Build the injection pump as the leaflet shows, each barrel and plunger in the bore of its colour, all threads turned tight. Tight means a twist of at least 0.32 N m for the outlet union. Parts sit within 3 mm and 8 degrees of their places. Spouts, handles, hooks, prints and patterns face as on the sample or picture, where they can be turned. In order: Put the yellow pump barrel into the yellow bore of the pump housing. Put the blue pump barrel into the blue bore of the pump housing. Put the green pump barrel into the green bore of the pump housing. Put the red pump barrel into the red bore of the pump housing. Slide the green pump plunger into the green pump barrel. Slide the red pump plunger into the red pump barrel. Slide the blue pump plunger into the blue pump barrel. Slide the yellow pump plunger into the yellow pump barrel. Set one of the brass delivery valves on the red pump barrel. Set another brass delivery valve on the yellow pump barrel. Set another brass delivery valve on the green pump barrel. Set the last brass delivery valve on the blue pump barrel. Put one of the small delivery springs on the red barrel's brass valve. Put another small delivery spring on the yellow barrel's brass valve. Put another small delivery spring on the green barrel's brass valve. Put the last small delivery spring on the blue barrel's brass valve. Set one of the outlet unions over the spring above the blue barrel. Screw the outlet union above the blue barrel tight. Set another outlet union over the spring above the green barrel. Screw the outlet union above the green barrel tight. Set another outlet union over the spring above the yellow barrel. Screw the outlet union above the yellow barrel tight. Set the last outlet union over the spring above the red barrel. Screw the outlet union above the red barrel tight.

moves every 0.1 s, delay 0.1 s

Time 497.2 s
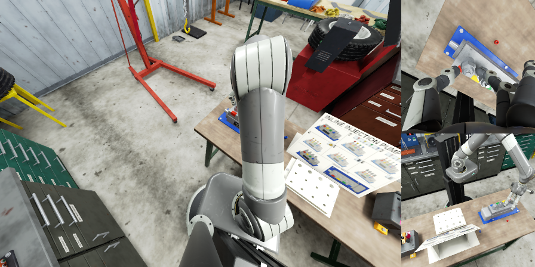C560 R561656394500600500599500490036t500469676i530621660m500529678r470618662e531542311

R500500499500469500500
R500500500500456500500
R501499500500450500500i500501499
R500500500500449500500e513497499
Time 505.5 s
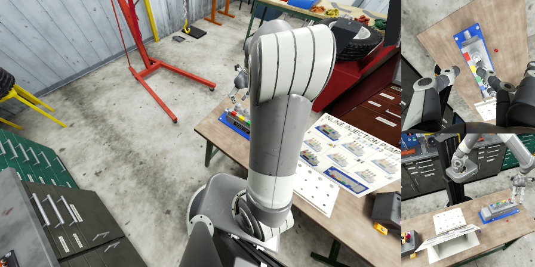C560 R556641388500600501593499536036t500469676i530624657m500529678r470624657e535533299

hold
hold
hold
hold
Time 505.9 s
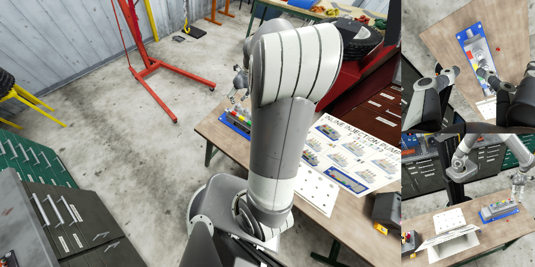C560 R555640386500600500593500536036t500469676i530624657m500529678r470624657e534532298

hold
hold
hold
hold
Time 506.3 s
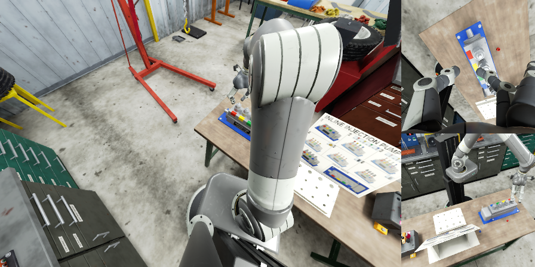C560 R555640386500600500593500536036t500469676i530624657m500529678r470624657e534532298

hold
hold
hold
hold
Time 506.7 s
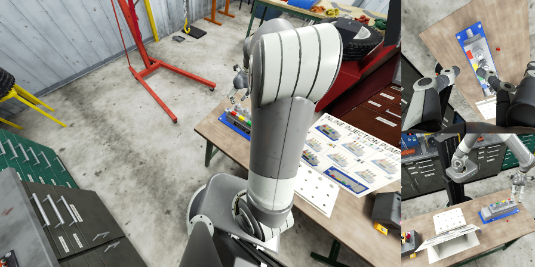C560 R555640386500600500593500536036t500469676i530624657m500529678r470624657e534532298

done
